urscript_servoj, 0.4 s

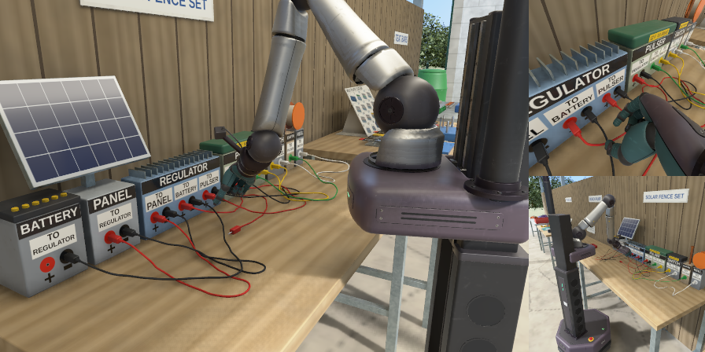R joints 35 47 18 126 36 -48 28, 487 -187 73, 55 8 -83, 13 -99 -1, 14, tips 15 26 124, 15 67 125, 6 43 73, -9 40 66, -21 39 59. Torso joints 743. Base. Camera 174 799 425, 18 -94 -27, -98 -19 0
servoj([0.6155, 0.8249, 0.3192, 2.2077, 0.6276, -0.8378, 0.4905])
rq_move(218)
set_thumb([0.015, 0.026, 0.124])
set_index([0.015, 0.067, 0.125])
set_middle([0.006, 0.043, 0.073])
set_ring([-0.009, 0.040, 0.066])
set_little([-0.021, 0.039, 0.059])
set_torso([0.743])
set_base([0.000, 0.000, 0.0000])

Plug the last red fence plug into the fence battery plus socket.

servoj([0.8645, 0.8321, 0.3401, 2.2684, 0.0526, -0.7538, 0.5229])
set_thumb([0.015, 0.027, 0.125])
set_index([0.015, 0.068, 0.125])
set_middle([0.006, 0.044, 0.074])
set_ring([-0.010, 0.040, 0.066])
